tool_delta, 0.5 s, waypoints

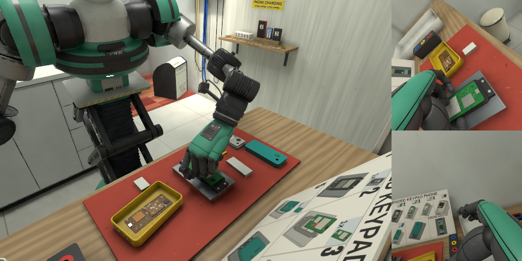R -357 151 311, 83 55 0, 22 -33 -92, 96, tips 15 -12 123, 21 106 124, 4 106 125, -13 107 122, -28 104 102. L 18 393 416, 4 100 0, 75 -3 66, 32, tips 16 -14 109, 16 -79 109, 6 -44 74, -10 -42 65, -22 -39 59. Base. Camera 425, 0 55 84, 100 0 0

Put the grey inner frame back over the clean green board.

R500500500 L515538481500500500499t500500500i500500500m500500500r500501500l501500500
